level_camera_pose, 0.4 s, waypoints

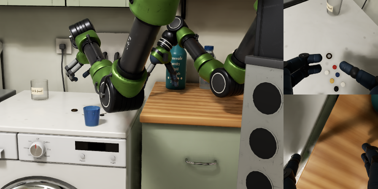R 75 304 1483, -2 100 6, 90 0 44, 126, tips 0 -75 146, 12 74 147, -12 74 147. L -237 269 1410, -40 83 40, 69 -1 72, 32, tips 0 25 129, 12 -24 131, -12 -24 131. Camera 406, 0 23 97, 100 -1 0
R519576621498600506590500544126t500500500i500500500m500500500 L441567602460583540569499572032t500500500i500500500m500500500

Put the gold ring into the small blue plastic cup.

L435584607485598512550497587032
